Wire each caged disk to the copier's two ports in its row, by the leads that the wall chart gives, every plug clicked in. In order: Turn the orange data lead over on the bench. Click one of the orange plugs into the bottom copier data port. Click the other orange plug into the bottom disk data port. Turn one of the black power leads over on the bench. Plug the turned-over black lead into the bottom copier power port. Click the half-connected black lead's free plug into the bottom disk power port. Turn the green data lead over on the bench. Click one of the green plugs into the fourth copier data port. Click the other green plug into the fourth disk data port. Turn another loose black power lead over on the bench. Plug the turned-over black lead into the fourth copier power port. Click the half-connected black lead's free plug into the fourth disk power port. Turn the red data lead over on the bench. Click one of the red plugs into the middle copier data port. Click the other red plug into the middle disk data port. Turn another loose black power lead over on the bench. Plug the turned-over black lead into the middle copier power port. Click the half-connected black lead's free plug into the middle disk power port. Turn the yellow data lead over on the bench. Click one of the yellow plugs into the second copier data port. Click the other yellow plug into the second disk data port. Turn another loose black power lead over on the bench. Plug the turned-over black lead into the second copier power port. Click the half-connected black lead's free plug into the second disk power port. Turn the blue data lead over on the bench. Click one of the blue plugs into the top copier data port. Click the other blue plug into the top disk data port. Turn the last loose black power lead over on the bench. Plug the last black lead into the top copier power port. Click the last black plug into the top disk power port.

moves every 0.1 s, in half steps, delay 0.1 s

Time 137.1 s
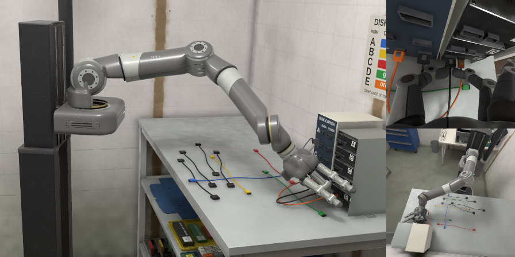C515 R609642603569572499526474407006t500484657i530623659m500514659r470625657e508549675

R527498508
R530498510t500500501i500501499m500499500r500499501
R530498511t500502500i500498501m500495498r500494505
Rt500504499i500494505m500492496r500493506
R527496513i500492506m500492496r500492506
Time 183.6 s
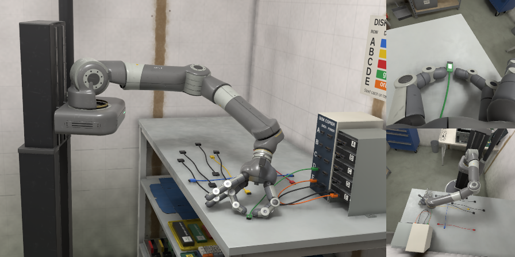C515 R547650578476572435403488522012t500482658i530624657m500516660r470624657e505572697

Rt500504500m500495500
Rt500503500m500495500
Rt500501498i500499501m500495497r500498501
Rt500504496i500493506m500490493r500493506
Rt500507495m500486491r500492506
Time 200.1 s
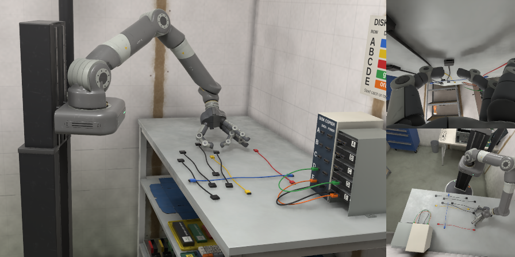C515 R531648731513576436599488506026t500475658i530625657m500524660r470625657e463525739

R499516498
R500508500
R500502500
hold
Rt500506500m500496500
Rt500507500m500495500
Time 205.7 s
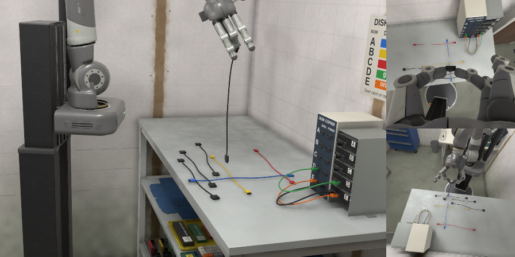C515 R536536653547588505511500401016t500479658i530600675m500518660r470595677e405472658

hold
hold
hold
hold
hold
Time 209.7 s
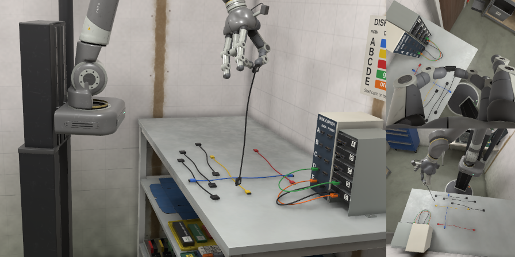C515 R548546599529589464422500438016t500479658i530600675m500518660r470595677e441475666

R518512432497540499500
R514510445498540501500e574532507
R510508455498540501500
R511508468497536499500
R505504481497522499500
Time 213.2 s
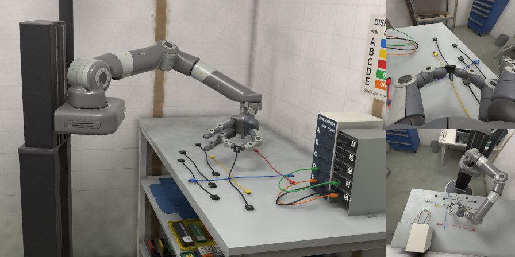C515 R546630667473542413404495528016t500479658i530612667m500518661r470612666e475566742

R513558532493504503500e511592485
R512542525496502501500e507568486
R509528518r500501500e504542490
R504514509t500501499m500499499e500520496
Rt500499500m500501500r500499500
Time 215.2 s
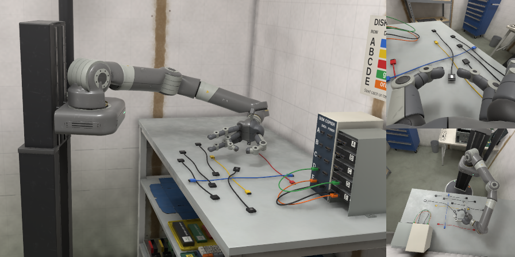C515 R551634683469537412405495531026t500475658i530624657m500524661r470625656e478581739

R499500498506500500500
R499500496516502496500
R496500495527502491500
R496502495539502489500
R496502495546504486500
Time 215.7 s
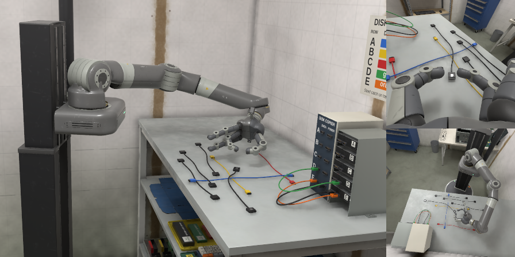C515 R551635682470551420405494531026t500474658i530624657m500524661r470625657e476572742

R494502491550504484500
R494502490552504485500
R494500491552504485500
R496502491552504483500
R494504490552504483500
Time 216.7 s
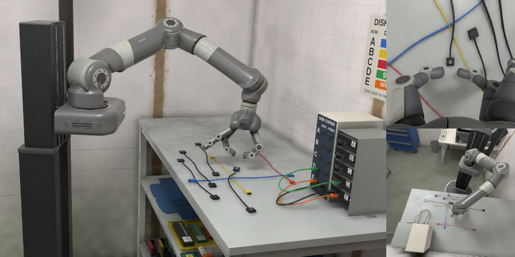C515 R548639679490599502406490531026t500474658i530624657m500524661r470625657e481527724

R493508488552504483500
R493508488552504485500
R494510490550504486500
R494508490549504487500
R494508491543502489500
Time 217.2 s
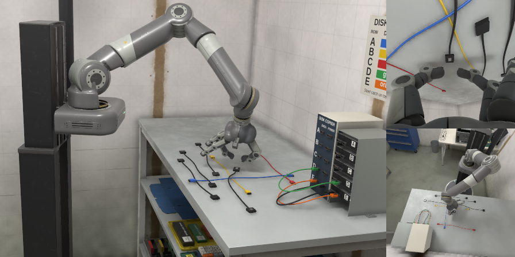C515 R547641677505588548405489530026t500474658i530624657m500524661r470625657e491518696

R497506493533502491500
R499506496521502494500
R497502499
hold
hold
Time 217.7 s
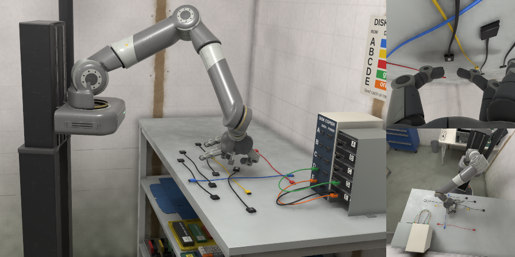C515 R546642676511575565405489529026t500474658i530624657m500524661r470625657e495519685

hold
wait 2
R500500500502500499500
Re503506503
hold
hold
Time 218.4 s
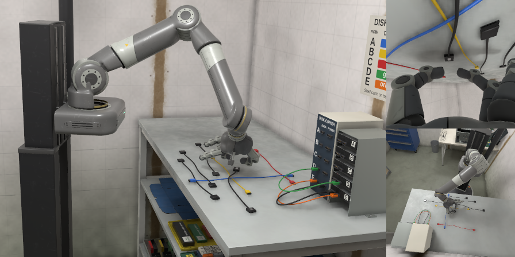C515 R546642676511575565405489529026t500474658i530624657m500524661r470625657e496520686

R500510500504498500500
R499522498509498501500
R499532498509498501500
R500532500508498499500
R500526500
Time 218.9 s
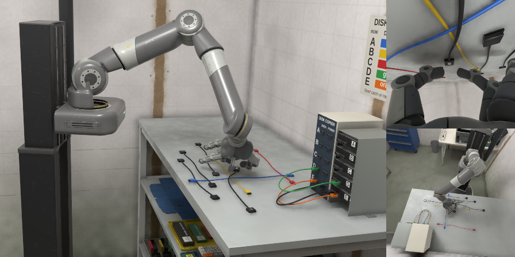C515 R546647676509571570404487526026t500474658i530624657m500524661r470625657e500526681

R500516500
R497508499500500500500
hold
R500500500
Rt500504500m500495499
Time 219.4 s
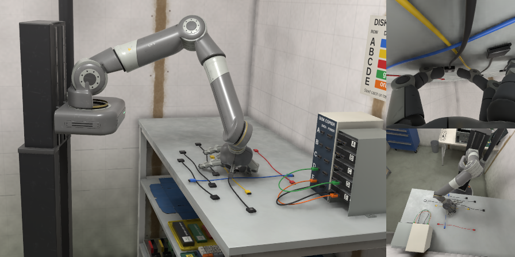C515 R546650676509570571404487526026t500475658i530624657m500524661r470625657e501528680

Rt500505500m500494499
hold
Rt500504500m500495500
Rt500498500m500499500
Rt500501498i500497502m500494497r500497503
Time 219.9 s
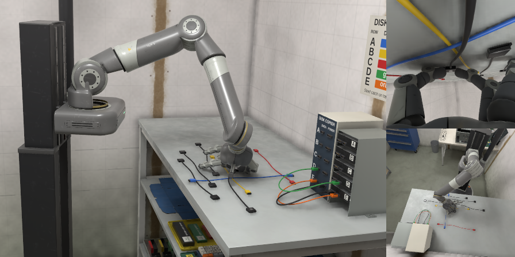C515 R546650676509570571404487526017t500479658i530624657m500519661r470625657e501528680

Rt500505497i500493506m500489494r500493506
Rt500508496i500492506m500487493r500493506
Ri500492506r500492506
Rt500509496i500492506m500486493r500492506
Rt500510495i500492506r500492506
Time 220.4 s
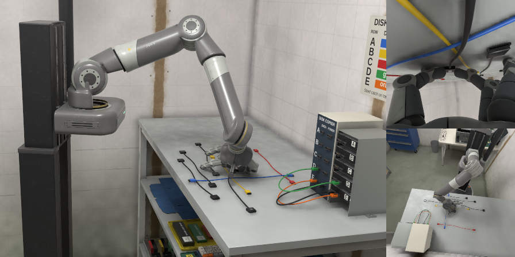C515 R546650676509570571404486526016t500478658i530617663m500517660r470615665e501528680

Ri500492505m500486493r500492505
Ri500492505r500492505
Ri500492505r500492505
R502494499i500492505r500492505
R506486498r500493504
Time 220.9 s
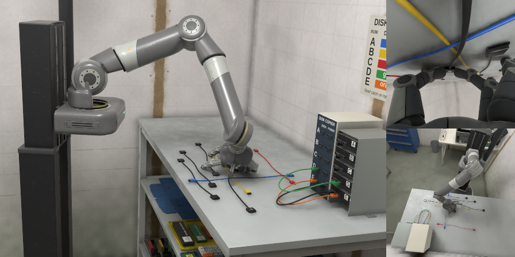C515 R546649676509570571404486526016t500478658i530612666m500518660r470603673e500527680

R512472493499504498500i500492505
R522458489499508498500i500493504
R537450481499514498500i500494504r500498501
R552450475500520500500i500494503
R565456467498526501500i500494503
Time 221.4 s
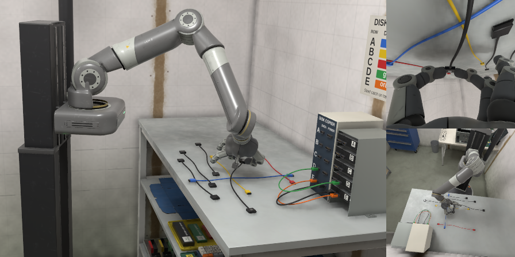C515 R553640673515571569407487534016t500478658i530603672m500518660r470598675e498523680

R570460461497530499500i500494503r500499500
R572466454497532499500
R569470446496534500500i500496502r500499500
R567472441496534500500r500498501
R563472436497534499500e505514502
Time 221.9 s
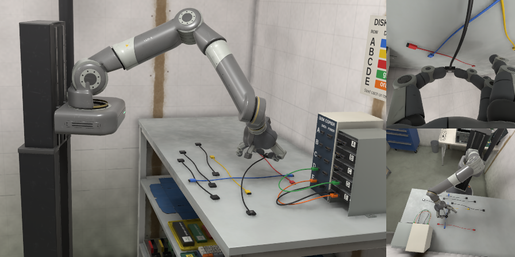C515 R573630660534573560421487560016t500478658i530595675m500518660r470596676e498522681

R556474430497534499500
R552476427496532500500
R548480422496532500500
R541488421496534500500
R534496417496534500500
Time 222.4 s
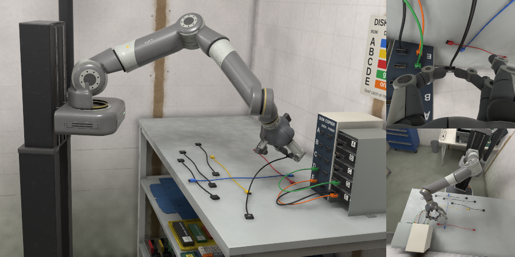C515 R589623638551575543445489583016t500478658i530594676m500518660r470595677e500527678

R529502422496534501500e513526495
R526514431498532501500e514532498
R527520444497530499500
R532522461496524500500
R532522478496518501500
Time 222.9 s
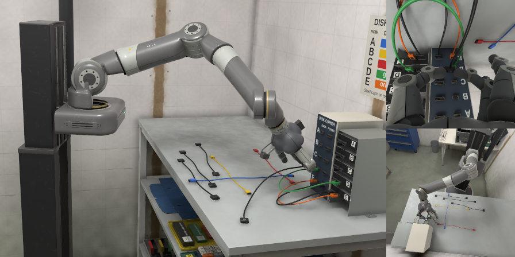C515 R598626621559576527470490595016t500478658i530594676m500518660r470595677e504535676

R532520494498512501500
R527516502
R519508503
R512506502
hold
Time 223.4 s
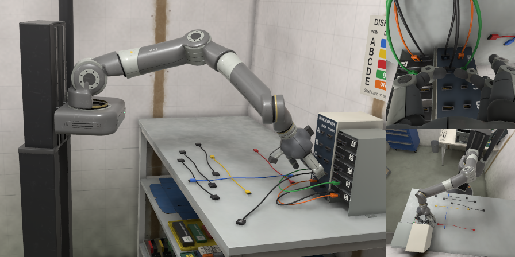C515 R604629620560576523475490596016t500478658i530594676m500518660r470595677e505540676

R501500502
hold
hold
hold
R501500497498498501500
R502498495495496504500
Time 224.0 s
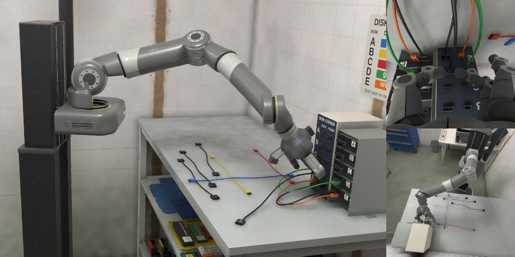C515 R605629620560576523475490596016t500478658i530594676m500518660r470595677e506540676

R504498494492496507500
R506498493492494507500
R506498493491494506500
R503500492493496505500
R501500497
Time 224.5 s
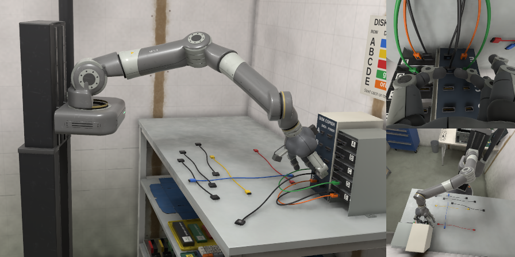C515 R606629619555581521471495595016t500478658i530594676m500518660r470597676e506542675

hold
hold
hold
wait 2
R500500500501500502500
hold
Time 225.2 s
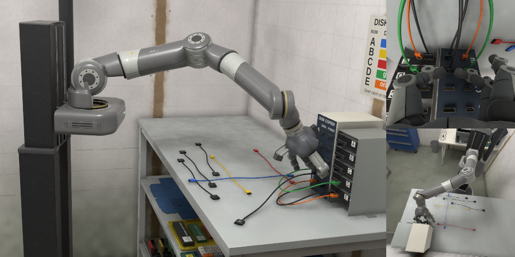C515 R606629618554582521470496595016t500478658i530594676m500518660r470597675e506542674

R501500497499500503500
R501500497500500504500
R499500498500500504500
R499500498499500503500
R500500500499500503500
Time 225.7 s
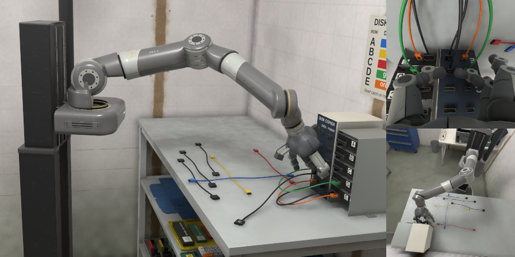C515 R606629618552583521469495595016t500478658i530594676m500518660r470598675e507543674

hold
R501500497
hold
hold
hold
hold
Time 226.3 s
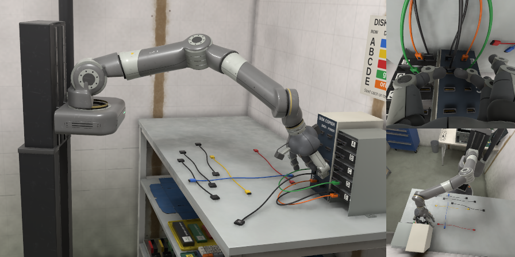C515 R606629618551584521469495595016t500478658i530594676m500518660r470598675e507543674

hold
R500500500501500497500
hold
R502500499501502497500
R504500500503502497500
R505500502
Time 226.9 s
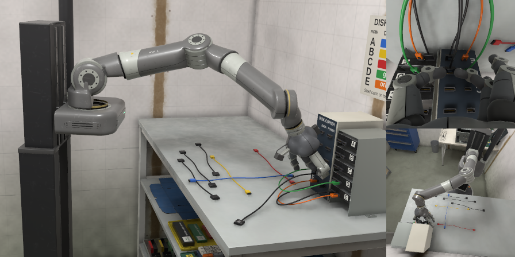C515 R606629618553582521469495595016t500478658i530594676m500518660r470598675e507543673

R507500501501500497500
hold
R505500502t500510494m500486494
R505500502
hold
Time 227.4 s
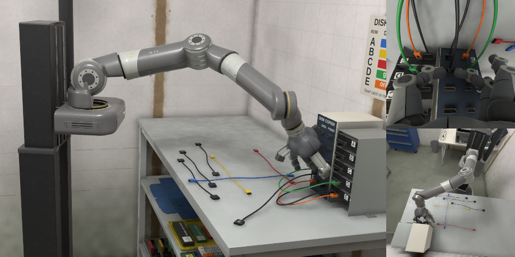C515 R607629619553582522468495595016t500478658i530594676m500518661r470599675e507543673

R504500500
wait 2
Rt500507496m500489494r500497501
Rt500502499m500496499r500499500
Rt500499500m500501500r500500501
Rt500498500m500502500r500499501
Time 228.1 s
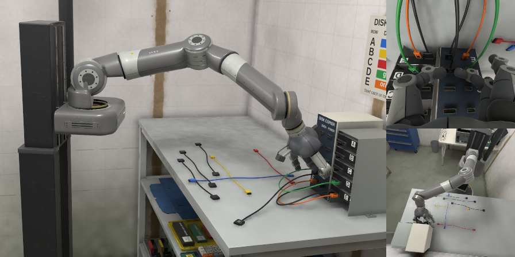C515 R607629618554582522468495595016t500479658i530594676m500518661r470600674e507543673

Rr500498501
Rt500499500m500502500
R500500500500502500500i500502499m500502500r500499500
R493500499500504494500
R488500496499506487500e495488524
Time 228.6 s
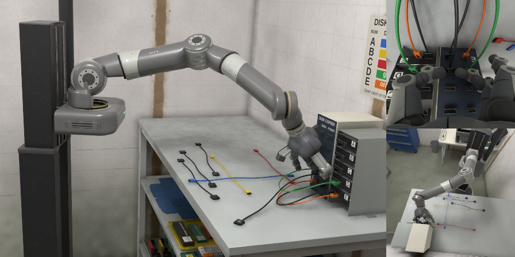C515 R607629618554581522469496595020t500477658i530595676m500521661r470601673e506542674

R483500496500506483500
R484502498500504485500t500504500i500529482m500494499r500524484
R488504498499502492500t500505500
Rt500505500m500494499
R501506502t500504500
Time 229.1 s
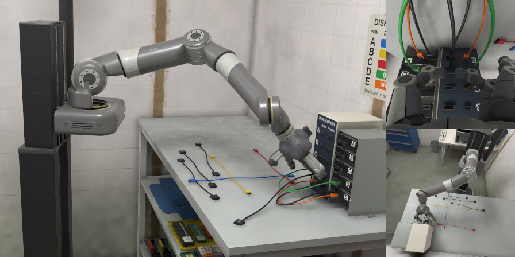C515 R604630618564574519472500596013t500480658i530621660m500516660r470621660e505539677

R503510501t500500499m500497499
R502508499t500504497i500498502m500490495r500497503
R500504500t500500499i500500499m500497499r500500499
Rt500505498i500498502m500492496r500497502
R500502500t500500502i500502498m500505503r500502498
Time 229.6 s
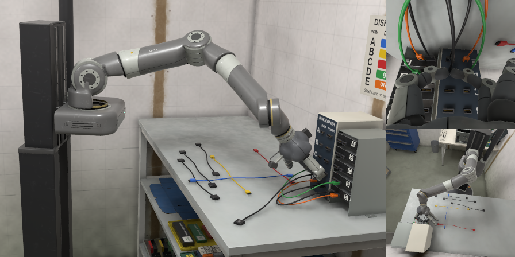C515 R604631618564575519472500596002t500484656i530623659m500509658r470622659e506540677

R504502500m500507503
R510500503m500508504
R512500504i500503497m500506503
R516498507
R518500508m500504502
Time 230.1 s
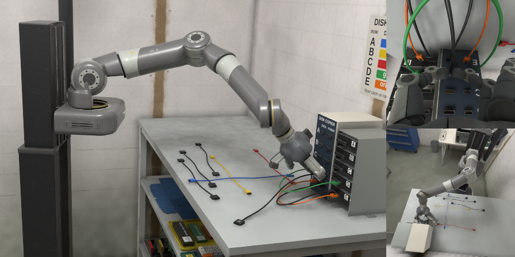C515 R605631617564575519472500596006t500485656i530622659m500514660r470624657e506541677

R521500509t500498502
R523498510t500497503
R527498513t500499501i500502498m500499500r500499501
R529500514t500502500i500499501m500493498r500494505
R530498516t500505498i500495504m500488495r500493506
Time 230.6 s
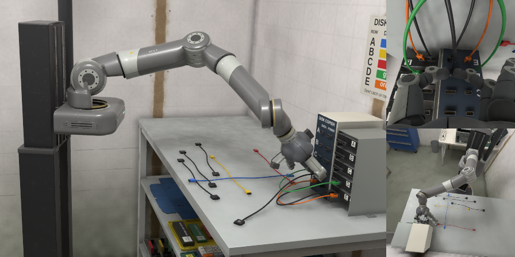C515 R606632617563575518472500596006t500486655i530622659m500516658r470624657e506542676

Rt500507497i500493506m500484493r500492506
R527496519501500497500t500506498i500491507m500487494r500492506
R521494515t500504500i500492506m500489496r500492506
R515494511t500503500i500493505m500491497r500492505
R506492509t500502501i500495503m500493498r500492505
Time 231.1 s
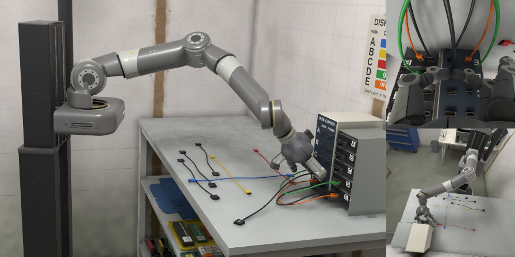C515 R606632617564574518473500596000t500489654i530612668m500511657r470612667e506541676

R496490506i500497502m500494499r500493504
R488484503t500498501i500503498m500499499r500501499
R482478499t500492503i500511492m500507501r500512492
R483480494t500488502m500513502r500519487e496488506
R489488494t500489502i500509493r500515489
